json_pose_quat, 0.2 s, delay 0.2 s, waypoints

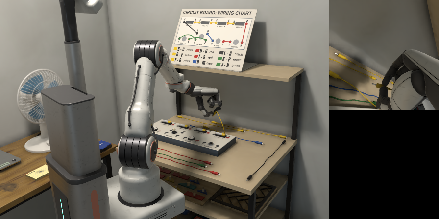R 691 243 864, 23 -34 -91, 95 -12 28, 0, tips 24 53 154, 26 78 157, 10 64 90, -14 61 79, -32 59 72. Camera -537 -967 1519, 56 75 -34, 79 -61 -5
{"arm": {"position": [0.691, 0.243, 0.864], "rotation": [0.209, 0.748, 0.629, -0.024], "gripper": 0.000, "thumb": [0.024, 0.053, 0.154], "index": [0.026, 0.078, 0.157], "middle": [0.010, 0.064, 0.090], "ring": [-0.014, 0.061, 0.079], "little": [-0.032, 0.059, 0.072]}}

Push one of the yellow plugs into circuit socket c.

{"arm": {"position": [0.654, 0.310, 0.864], "rotation": [0.260, 0.610, 0.745, -0.076], "gripper": 0.001, "thumb": [0.026, 0.061, 0.150], "index": [0.027, 0.071, 0.153], "ring": [-0.015, 0.061, 0.080], "little": [-0.031, 0.059, 0.073]}}
